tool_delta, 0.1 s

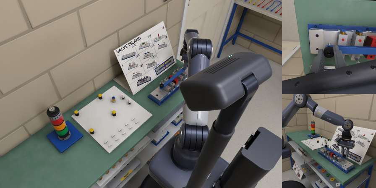R 285 1006 1094, 1 100 0, -41 1 -91, 23. Base. Camera 1904, 0 76 65, 100 0 0

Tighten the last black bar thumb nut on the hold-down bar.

R499501501500499555477 B500500500
